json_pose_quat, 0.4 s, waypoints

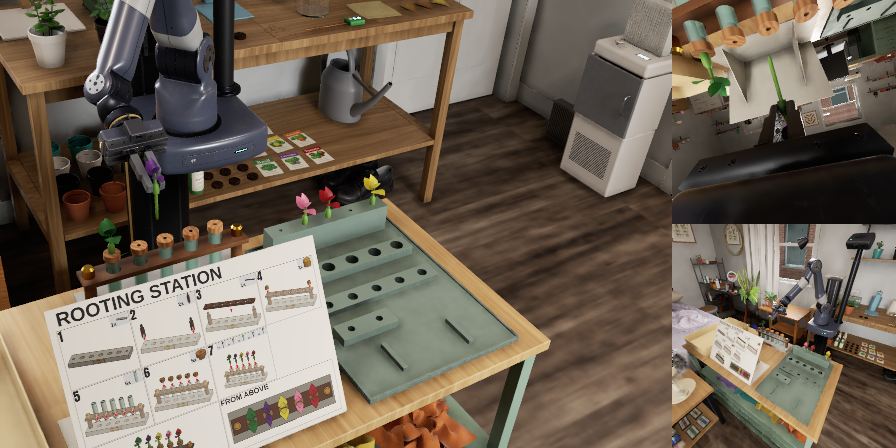R 520 -256 240, 93 2 -37, -2 100 1, 11. Base. Camera 1667 -667 1019, -67 47 -58, 52 85 8
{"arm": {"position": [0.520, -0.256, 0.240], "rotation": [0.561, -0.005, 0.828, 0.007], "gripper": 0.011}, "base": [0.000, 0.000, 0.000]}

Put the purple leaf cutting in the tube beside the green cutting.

{"arm": {"position": [0.532, -0.297, 0.222], "rotation": [0.561, -0.003, 0.828, 0.000], "gripper": 0.000}, "base": [-0.001, 0.000, 0.000]}
